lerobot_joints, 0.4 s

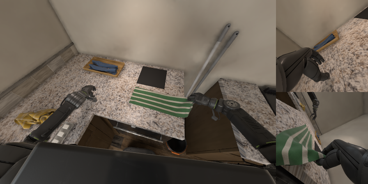R joints 6 59 -22 84 137 -49 -116, 489 -318 988, 50 35 -79, 19 85 49, 0, tips 16 33 103, 19 44 106, 7 44 106, -10 39 102, -23 40 92. L joints -13 49 -3 119 10 -52 47, 473 361 998, 28 6 -96, -94 -20 -29, 34, tips 12 -16 104, 18 -63 105, 3 -63 105, -11 -63 102, -23 -65 92. Torso joints 883. Base. Head 6 54. Camera 125 7 1543, 58 6 -81, 10 -100 0
{"right_j1.pos": 6.0, "right_j2.pos": 59.0, "right_j3.pos": -21.6, "right_j4.pos": 83.6, "right_j5.pos": 137.1, "right_j6.pos": -49.0, "right_j7.pos": -116.4, "right_grip.pos": 0, "right_thumb_x.pos": 16.1, "right_thumb_y.pos": 32.8, "right_thumb_z.pos": 103.3, "right_index_x.pos": 18.6, "right_index_y.pos": 43.8, "right_index_z.pos": 106.0, "right_middle_x.pos": 7.3, "right_middle_y.pos": 43.6, "right_middle_z.pos": 105.8, "right_ring_x.pos": -10.5, "right_ring_y.pos": 38.5, "right_ring_z.pos": 102.4, "right_little_x.pos": -23.3, "right_little_y.pos": 40.0, "right_little_z.pos": 91.9, "left_j1.pos": -13.4, "left_j2.pos": 49.0, "left_j3.pos": -3.2, "left_j4.pos": 118.9, "left_j5.pos": 9.9, "left_j6.pos": -51.9, "left_j7.pos": 47.1, "left_grip.pos": 43, "left_thumb_x.pos": 12.2, "left_thumb_y.pos": -16.0, "left_thumb_z.pos": 104.3, "left_index_x.pos": 17.9, "left_index_y.pos": -62.8, "left_index_z.pos": 105.2, "left_middle_x.pos": 3.4, "left_middle_y.pos": -63.0, "left_middle_z.pos": 105.2, "left_ring_x.pos": -10.6, "left_ring_y.pos": -63.3, "left_ring_z.pos": 102.4, "left_little_x.pos": -22.9, "left_little_y.pos": -65.0, "left_little_z.pos": 91.8, "t1.pos": 882.5, "forward.pos": 0.0, "left.pos": 0.0, "turn_left.pos": 0.0, "pan.pos": 5.7, "tilt.pos": 54.3}

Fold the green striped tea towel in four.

{"right_j1.pos": 9.9, "right_j2.pos": 66.6, "right_j3.pos": -26.8, "right_j4.pos": 95.1, "right_j5.pos": 128.1, "right_j6.pos": -40.3, "right_j7.pos": -102.9, "right_grip.pos": 0, "right_thumb_x.pos": 17.7, "right_thumb_y.pos": 64.5, "right_thumb_z.pos": 84.9, "right_index_x.pos": 14.9, "right_index_y.pos": 21.1, "right_index_z.pos": 94.9, "right_middle_x.pos": 4.5, "right_middle_y.pos": 33.4, "right_middle_z.pos": 99.6, "right_ring_x.pos": -10.5, "right_ring_y.pos": 38.4, "right_ring_z.pos": 102.4, "right_little_x.pos": -23.2, "right_little_y.pos": 39.9, "right_little_z.pos": 91.9, "left_j1.pos": -13.4, "left_j2.pos": 49.0, "left_j3.pos": -3.2, "left_j4.pos": 118.9, "left_j5.pos": 9.9, "left_j6.pos": -51.9, "left_j7.pos": 47.1, "left_grip.pos": 43, "left_thumb_x.pos": 12.5, "left_thumb_y.pos": -16.6, "left_thumb_z.pos": 104.3, "left_index_x.pos": 17.9, "left_index_y.pos": -62.6, "left_index_z.pos": 105.1, "left_middle_x.pos": 3.5, "left_middle_y.pos": -62.7, "left_middle_z.pos": 105.2, "left_ring_x.pos": -10.5, "left_ring_y.pos": -62.8, "left_ring_z.pos": 102.4, "left_little_x.pos": -22.8, "left_little_y.pos": -64.8, "left_little_z.pos": 91.8, "t1.pos": 882.5, "forward.pos": 0.0, "left.pos": 0.0, "turn_left.pos": 0.0, "pan.pos": 5.7, "tilt.pos": 54.3}
